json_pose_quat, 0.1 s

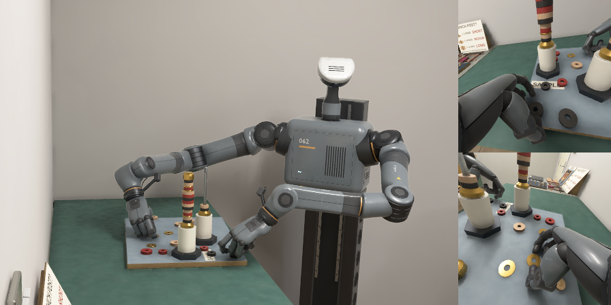R 554 -416 17, -24 35 -91, 90 43 -7, 13, tips 17 25 108, 26 65 109, 6 44 73, -13 40 65. L 591 -116 30, -25 -35 -90, -89 45 7, 28, tips 17 -16 108, 27 -77 109, 6 -44 75, -13 -40 67. Camera 2174 550 648, -90 -40 -18, -41 91 4
{"right": {"position": [0.554, -0.416, 0.017], "rotation": [0.200, -0.525, -0.823, -0.086], "gripper": 0.013, "thumb": [0.017, 0.025, 0.108], "index": [0.026, 0.065, 0.109], "middle": [0.006, 0.044, 0.073], "ring": [-0.013, 0.040, 0.065]}, "left": {"position": [0.591, -0.116, 0.030], "rotation": [0.202, 0.516, -0.828, 0.085], "gripper": 0.028, "thumb": [0.017, -0.016, 0.108], "index": [0.027, -0.077, 0.109], "middle": [0.006, -0.044, 0.075], "ring": [-0.013, -0.040, 0.067]}}

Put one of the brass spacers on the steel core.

{"right": {"position": [0.553, -0.414, 0.029], "gripper": 0.000, "thumb": [0.018, 0.029, 0.106], "index": [0.025, 0.060, 0.107], "middle": [0.006, 0.044, 0.070], "ring": [-0.013, 0.040, 0.062]}, "left": {"thumb": [0.017, -0.015, 0.108], "index": [0.026, -0.076, 0.109]}}
